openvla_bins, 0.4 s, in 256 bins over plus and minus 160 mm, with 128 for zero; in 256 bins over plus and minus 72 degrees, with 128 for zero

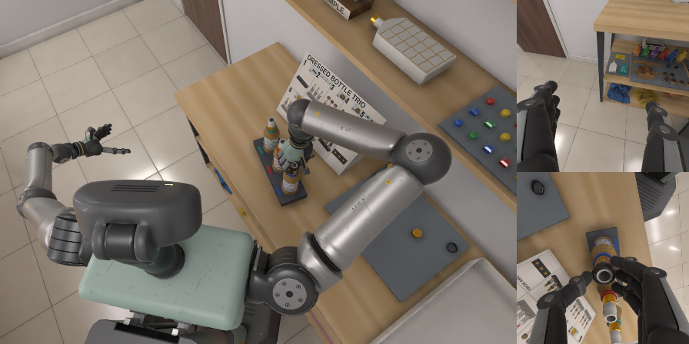R 122 -27 1025, 2 43 90, -96 26 -11, 33, tips 0 -25 145, 23 19 146, 0 26 147, -23 19 147. L -624 -140 1346, 59 -30 75, 69 67 -28, 126, tips 0 76 145, 23 -74 146, 0 -73 147, -23 -74 147. Base. Camera 1155, -3 -43 -90

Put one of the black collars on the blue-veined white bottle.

128 133 139 128 128 128 68 128 124 129 128 128 128 128 133 129 128 128 128 128 128 128 128 128 128 255 128 128 128 128 128 128 128 128 128 128 128 128 128 128 128
